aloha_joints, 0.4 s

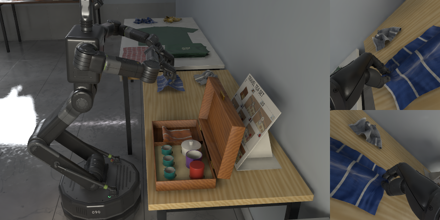R joints 76 -8 -87 82 34 -93 89, 468 156 60, 0 0 -100, 100 -4 0, 0, tips 19 50 120, 24 59 127, 5 50 124, -10 43 56, -22 42 51. L joints 70 78 -80 111 57 -49 42, 477 374 62, 0 0 -100, -100 5 0, 0, tips 14 -34 125, 24 -47 125, 6 -48 125, -10 -43 56, -22 -42 51. Torso joints 251. Base. Camera 316 -1826 870, 5 89 -45, 100 -7 -1
[1.230, 1.363, -1.388, 1.940, 0.989, -0.859, 0.727, 0.00, 0.014, -0.034, 0.125, 0.024, -0.047, 0.125, 0.006, -0.048, 0.125, -0.010, -0.043, 0.056, -0.022, -0.042, 0.051, 1.327, -0.137, -1.517, 1.436, 0.591, -1.628, 1.562, 0.00, 0.019, 0.050, 0.120, 0.024, 0.059, 0.127, 0.005, 0.050, 0.124, -0.010, 0.043, 0.056, -0.022, 0.042, 0.051, 0.251, 0.000, 0.000, 0.000]

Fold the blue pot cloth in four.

[1.290, 1.384, -1.346, 1.968, 1.071, -0.940, 0.679, 0.00, 0.021, -0.078, 0.101, 0.016, -0.028, 0.114, 0.004, -0.028, 0.112, -0.010, -0.043, 0.056, -0.021, -0.041, 0.052, 1.419, -0.135, -1.508, 1.466, 0.684, -1.658, 1.576, 0.00, 0.020, 0.075, 0.104, 0.019, 0.033, 0.115, 0.004, 0.035, 0.114, -0.011, 0.043, 0.056, -0.021, 0.041, 0.051, 0.251, 0.000, 0.000, 0.000]
